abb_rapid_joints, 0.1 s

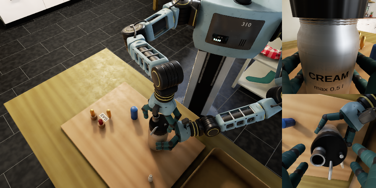R joints 85 34 -70 77 -98 106 148, 554 -194 208, 0 0 -100, 29 96 0, 79, tips 19 -48 131, 19 48 131, -19 48 131, -19 -47 131. L joints 55 7 -88 65 -133 -11 -78, 554 -197 78, 44 -89 -10, -90 -44 1, 70, tips 19 42 131, 19 -45 131, -19 -45 131, -19 42 131. Torso joints 689. Base. Camera 913 -150 793, -59 -19 -78, -31 95 0
T_ROB_R: MoveAbsJ [85.5,33.9,-69.8,77.4,-98.2,106.2,148.1], vmax, fine, tool0;
T_ROB_R: g_MoveTo 79.4;
T_ROB_R: Set_thumb [19.0,-48.0,131.0];
T_ROB_R: Set_index [18.6,47.6,131.5];
T_ROB_R: Set_middle [-18.6,47.6,131.1];
T_ROB_R: Set_ring [-18.6,-47.3,131.1];
T_ROB_L: MoveAbsJ [55.3,7.0,-88.2,64.6,-133.4,-10.9,-77.7], vmax, fine, tool0;
T_ROB_L: g_MoveTo 70.1;
T_ROB_L: Set_thumb [18.7,41.7,130.6];
T_ROB_L: Set_index [18.6,-44.6,131.0];
T_ROB_L: Set_middle [-18.6,-45.2,131.2];
T_ROB_L: Set_ring [-18.6,42.2,130.9];
Set_torso [689.0];
Set_base [0.0,0.0,0.0];

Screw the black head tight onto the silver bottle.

T_ROB_R: MoveAbsJ [88.0,34.1,-71.9,76.8,-95.9,105.8,114.7], vmax, fine, tool0;
T_ROB_R: g_MoveTo 78.8;
T_ROB_R: Set_thumb [19.0,-47.6,131.0];
T_ROB_R: Set_index [18.6,47.1,131.5];
T_ROB_R: Set_middle [-18.6,48.3,131.1];
T_ROB_R: Set_ring [-18.6,-48.1,131.0];
T_ROB_L: MoveAbsJ [55.3,7.0,-88.4,64.4,-133.4,-11.1,-77.6], vmax, fine, tool0;
T_ROB_L: g_MoveTo 55.4;
T_ROB_L: Set_thumb [18.6,14.5,125.8];
T_ROB_L: Set_index [18.6,0.2,120.0];
T_ROB_L: Set_middle [-18.6,-1.4,121.1];
T_ROB_L: Set_ring [-18.6,-0.9,119.1];
Set_base [-0.1,-0.1,0.0];
